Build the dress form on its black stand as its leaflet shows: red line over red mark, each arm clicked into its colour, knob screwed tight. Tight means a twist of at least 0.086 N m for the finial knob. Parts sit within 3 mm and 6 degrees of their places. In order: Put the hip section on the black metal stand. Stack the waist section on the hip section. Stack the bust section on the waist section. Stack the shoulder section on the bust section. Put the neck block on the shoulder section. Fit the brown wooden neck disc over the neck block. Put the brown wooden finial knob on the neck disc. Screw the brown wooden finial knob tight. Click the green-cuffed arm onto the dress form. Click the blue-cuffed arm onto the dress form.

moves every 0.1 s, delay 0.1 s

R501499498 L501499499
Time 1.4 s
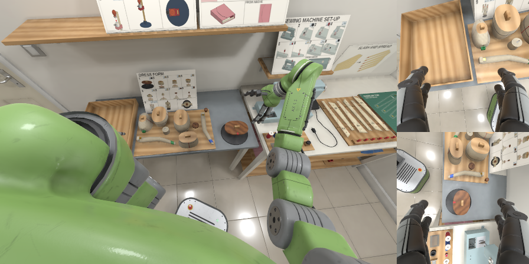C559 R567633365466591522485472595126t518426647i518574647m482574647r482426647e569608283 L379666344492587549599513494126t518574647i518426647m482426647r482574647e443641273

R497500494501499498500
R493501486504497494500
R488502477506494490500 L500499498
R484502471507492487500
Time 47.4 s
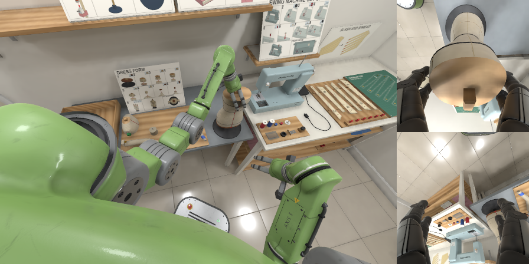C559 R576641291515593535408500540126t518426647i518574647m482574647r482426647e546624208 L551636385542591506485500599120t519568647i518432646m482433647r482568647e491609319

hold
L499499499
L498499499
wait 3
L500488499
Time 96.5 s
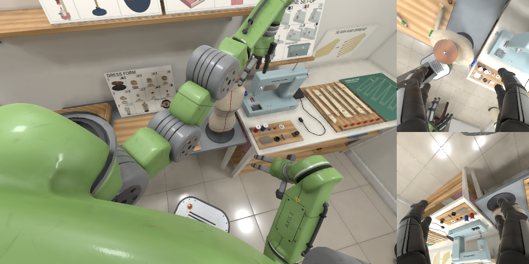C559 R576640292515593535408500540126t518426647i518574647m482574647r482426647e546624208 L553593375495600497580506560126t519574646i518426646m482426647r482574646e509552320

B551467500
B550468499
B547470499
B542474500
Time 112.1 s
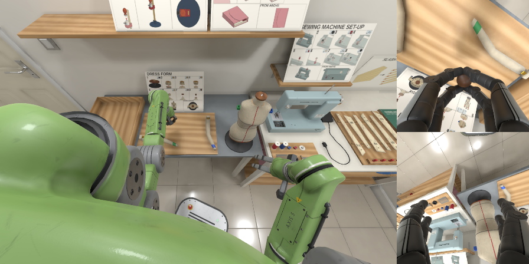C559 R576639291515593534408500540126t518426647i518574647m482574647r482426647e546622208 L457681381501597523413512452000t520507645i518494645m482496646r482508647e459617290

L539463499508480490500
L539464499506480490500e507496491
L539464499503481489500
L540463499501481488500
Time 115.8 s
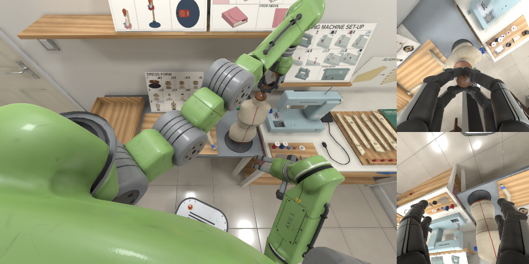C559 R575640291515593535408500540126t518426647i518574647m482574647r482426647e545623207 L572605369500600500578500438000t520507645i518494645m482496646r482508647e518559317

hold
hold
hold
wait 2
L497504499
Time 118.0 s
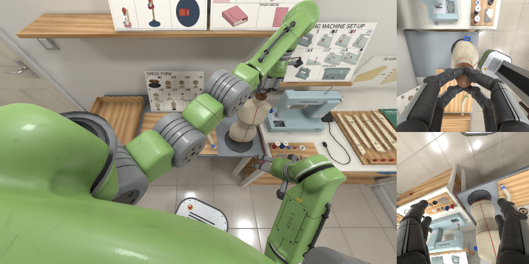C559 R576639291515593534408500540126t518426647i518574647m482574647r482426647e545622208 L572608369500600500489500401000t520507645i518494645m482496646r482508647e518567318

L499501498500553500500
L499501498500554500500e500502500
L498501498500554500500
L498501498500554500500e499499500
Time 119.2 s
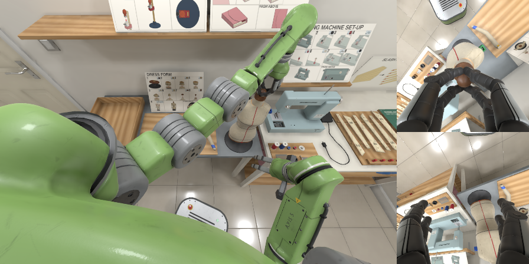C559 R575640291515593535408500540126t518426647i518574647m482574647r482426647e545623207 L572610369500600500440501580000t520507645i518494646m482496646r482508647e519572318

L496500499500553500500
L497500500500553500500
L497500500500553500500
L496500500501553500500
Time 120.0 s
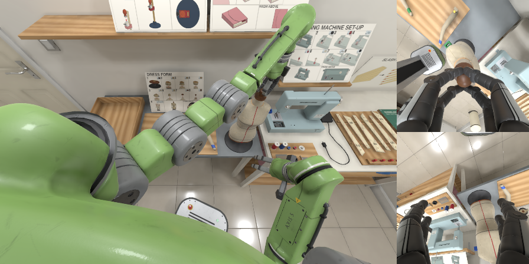C559 R576640291515593535408500540126t518426647i518574647m482574647r482426647e545623207 L572610369500600500582500558000t520507645i518494646m482496646r482508647e520575319

L498500500500550500500t499505500i500496499m500496498r500501498
L498500499500531500500t499510502i500489501m500487501r500509500
L498500499500507500500t499511502i500487501m500486501r500511500
L499499499500479500500t498510502i500487502m500486502r500511501
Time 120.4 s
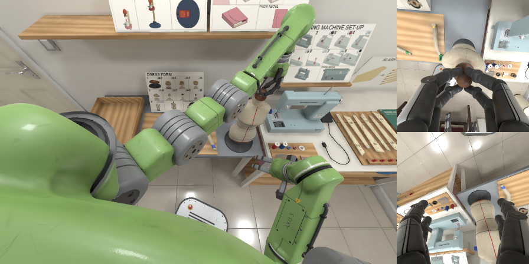C559 R576640291515593535408500540126t518426647i518574647m482574647r482426647e545623207 L572610369500600499600500505008t519513646i518489646m482490646r482512646e520575319

L498498499501457500500t499505501i500494501m500493501r500508501
L498498498501446500500t500501500i500499500m500498500r500502500
L498499498500444500500t500499500m500501500r500499500
L498499498500445500500
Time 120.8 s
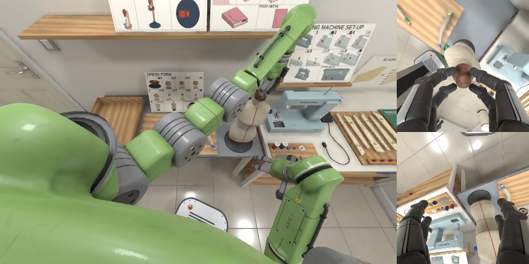C559 R575640291515593535408500540126t518426647i518574647m482574647r482426647e545623207 L572610369500600500577500563023t518519647i518481647m482481647r482520647e519574319

L498499499500445500500t500499500r500498500
L499499499500445500500
L499500499500445500500
L499500498500446500500
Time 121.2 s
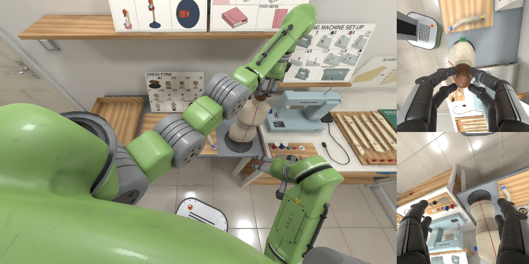C559 R576640291515593535408500540126t518426647i518574647m482574647r482426647e545623207 L572610369500600500506501600021t518518647i518481646m482482647r482518647e518569318

L498499498500446500500
Re500501501 L498498499501445500500e499491499
L499499499500445500500e500497500
L499499499500445500500e501501501
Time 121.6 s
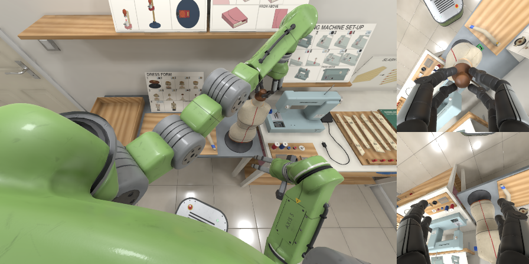C559 R576640291515593535408500540126t518426647i518574647m482574647r482426647e545623207 L572610369500600500431500572021t518518647i518482646m482482647r482518647e517565317

L498499499500445500500e500501501
Re500501501 L498499499500445500500e500498500
L498499499500445500500e500499500
L499499499500445500500e500501501
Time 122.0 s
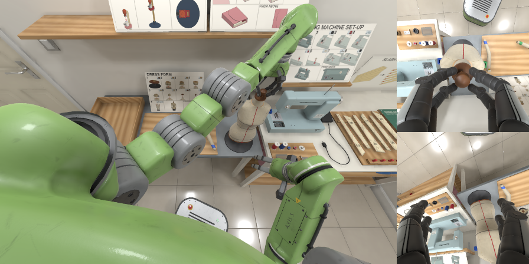C559 R575640291515593535408500540126t518426647i518574647m482574647r482426647e545623207 L572610369500600500400500498021t518518647i518482646m482482647r482518647e517564317

L498500498500445500500e500501501
L498499499500445500500e499499500
L498499499500445500500e500499500
L499499499500445500500e500500500
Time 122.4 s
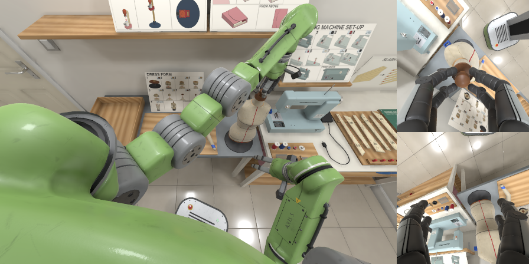C559 R575640291515593535408500540126t518426647i518574647m482574647r482426647e545623207 L572610369500600500434500425021t518518647i518482646m482482647r482518647e517564317

L499500499500445500500e500501500
L498499499500445500500e500500500
L498499499500444500500t500497500i500503500m500503500r500497500e499500500
L498500499500445500500t500494500i500505500m500506500r500495500e500501500
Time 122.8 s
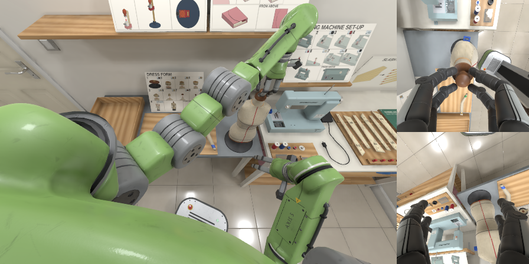C559 R575640291515593535408500540126t518426647i518574647m482574647r482426647e545623207 L572610369500600499510499401021t518518647i518482646m482482647r482518647e517564317

L498499499501445500500e500501500
Re500501501 L498499499501445500500t500494500i500505500m500506500r500495500e500497499
Re500502501 L498499498500449500500t500494500i500505500m500506500r500495500e500495500
L498499499500468500500t500497500i500505500m500506500r500495500
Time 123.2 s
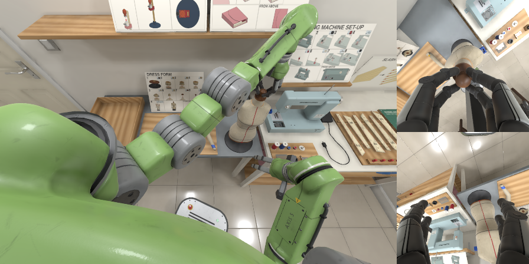C559 R575640291515593535408500540126t518426647i518574647m482574647r482426647e545623207 L572610369500600500580500440009t518512647i518487647m482488647r482513647e517564317

L498499499500488500500t500500499i500505500m500501499r500495500
Lt500496498i500503499m500505498r500497499
Lt500491496i500508496m500510495r500491496
L498499499500504500500t500489496i500510495m500512495r500489495
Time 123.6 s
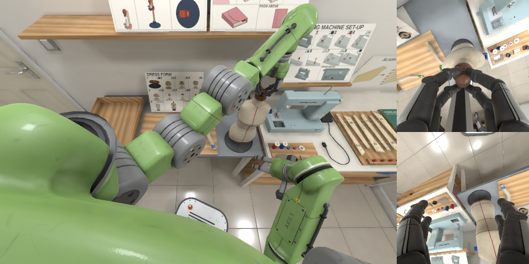C559 R575640291515593535408500540126t518426647i518574647m482574647r482426647e545623208 L572610369500600500590500457005t519510647i518490647m482490647r482510647e517563317

L498499499500523500500t500491497i500510495m500512495
L499499499500544499500r500491496e502512502
L499500499500554499500t499494497i500510496m500511495r500490495
L498499499500555500500t499493496i500512495m500512494r500488494
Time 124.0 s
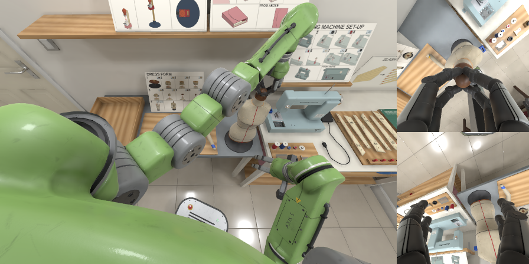C559 R576639291515593535408500540126t518426647i518574647m482574647r482426647e545623208 L572609369500600500563500422000t520506646i518492645m482493646r482508646e517564317

L498499499500555500500t499492496i500513494m500514493r500487494
L498499498500555500500t499491496i500514494m500515493r500486494e500502501
L498499498500555500500e500498500
L498499498500555500500i500513494e500498500
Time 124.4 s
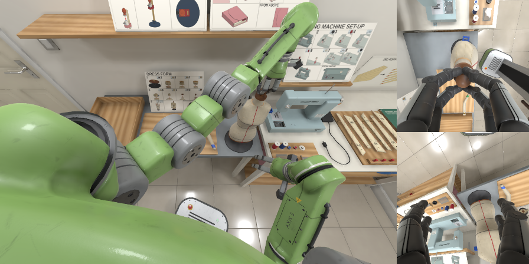C559 R575639291515593534408500540126t518426647i518574647m482574647r482426647e545623208 L572609369500600500485500401000t520505645i518492645m482494645r482507646e518567317

L498499499500555499500
L498499499500555499500e500501501
L498499499500555500500e500498500
L498499499500555500500e500498500
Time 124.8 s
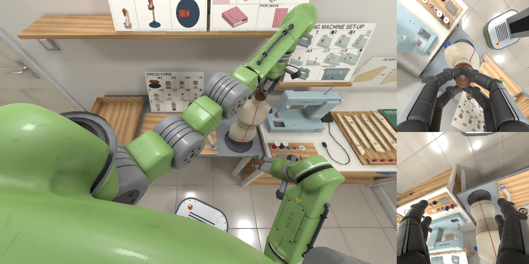C559 R575640291515593535408500540126t518426647i518574647m482574647r482426647e545623208 L572610369500600500417500444000t520505645i518492645m482495645r482507646e518568318

L498499499500555500500e500498500
L498499499500556500500e500499500
L498499498500556500500e500500500
L498499498500555500500e500500500
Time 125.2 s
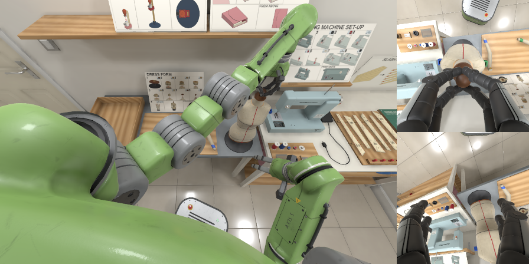C559 R575640291515593535408500540126t518426647i518574647m482574647r482426647e545623208 L572610369500600500403500523000t520505645i518492645m482495645r482507646e518568318

L498499499500555500500e500499500
L498499499500555500500e500500501
L498499499500555500500e500500501
L498499499500555500500e500500500
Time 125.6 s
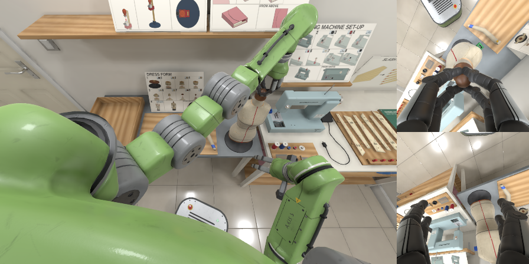C559 R575640291515593535408500540126t518426647i518574647m482574647r482426647e545623208 L572610369500600500451500587000t520505645i518492645m482495645r482507646e518568318

L498499499500555500500e500499500
L498499499500555500500e500500500
L498499499500555499500e500501500
L498499499500555499500e499500500
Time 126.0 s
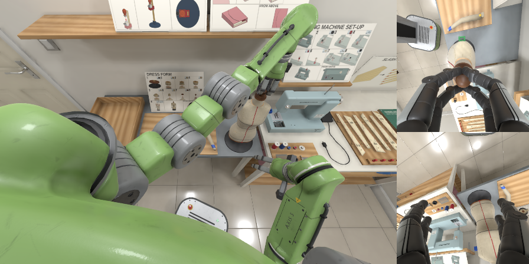C559 R575640291515593535408500540126t518426647i518574647m482574647r482426647e545623208 L572610369500600500531500595000t520505645i518492645m482495645r482507646e518568318

L498499499500556500500e500500500
L498499499500556500500m500513494
L498499499500555500500t499497498i500508496m500507496r500492496
L498499499501551499500t499506500i500498499m500496499r500503499
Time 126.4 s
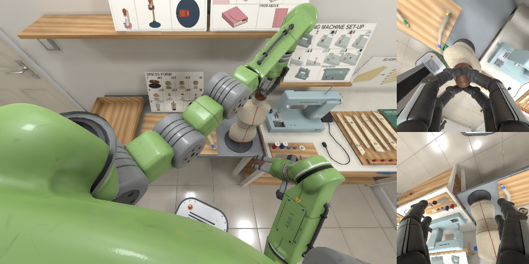C559 R576640291515593535408500540126t518426647i518574647m482574647r482426647e545623208 L572610369500600499591500541000t520505645i518492645m482494645r482507646e518568318

L498499499501532499500t499512501i500491501m500489501r500510501
L498499499500508500500t499513501i500489501m500487501r500511501
L498499498500479500500t498511502i500489502m500488502r500510502
L498500498500456500500t499504501i500495501m500494501r500505501
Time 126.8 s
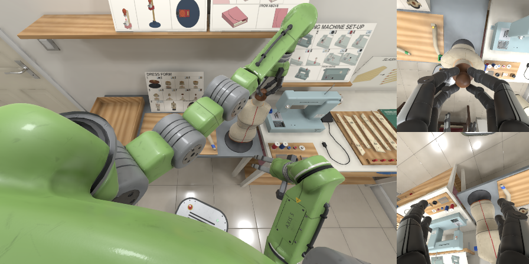C559 R576640291515593535408500540126t518426647i518574647m482574647r482426647e545623208 L572610369500600500600500510017t519517646i518484646m482484646r482516646e519571318

L498500499500446500500i500499500m500499500r500501500
L499498499500445500500t500499500i500501500m500501500
L498499499500445500500
L498499499500445500500t500499500
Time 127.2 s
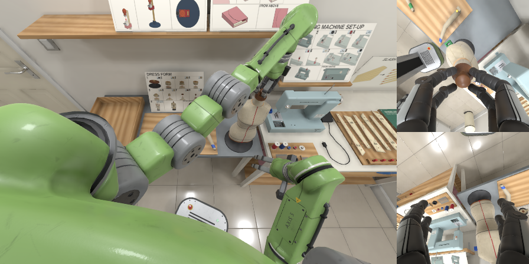C559 R575640291515593535408500540126t518426647i518574647m482574647r482426647e545623208 L572610369500600500563500578022t518519647i518481647m482481646r482519647e518567317

L498499499500445500500e500496500
L498498499500445500500e501501501
L498500499500445500500e501501501
L499499499500445500500e500499501
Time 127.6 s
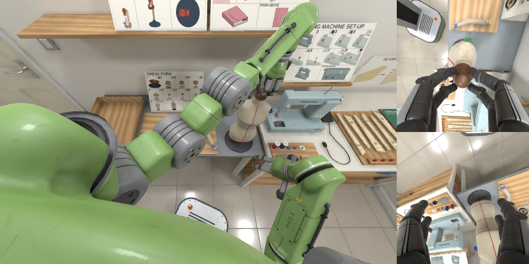C559 R576639291515593535408500540126t518426647i518574647m482574647r482426647e545623208 L572609369500600500486500599020t518518647i518482647m482482646r482518647e517564317

L498500498500445500500e501500501
L498499498500445500500e500499501
L498499499500445500500e500499501
L498499499500445500500e500500501
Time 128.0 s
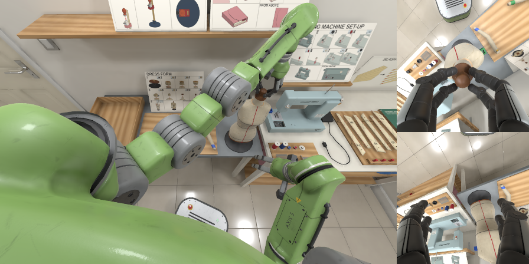C559 R575639291515593535408500540126t518426647i518574647m482574647r482426647e545623208 L572609369500600500417500556020t518518647i518482647m482482646r482518647e517564317

L498500499500445500500e500500501
L499500499500445500500e500499501
L499499499500445500500e500499501
L498499499500445500500e500500501
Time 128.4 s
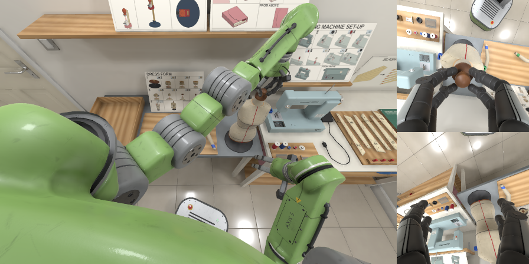C559 R576639291515593535408500540126t518426647i518574647m482574647r482426647e545623208 L572610369500600500403500478020t518518647i518482647m482482646r482518647e517564317

L498499499500445500500e500501501
L498499499500445500500e499500500
L498499499500444500500e499499500
L498499499500444500500e500501500
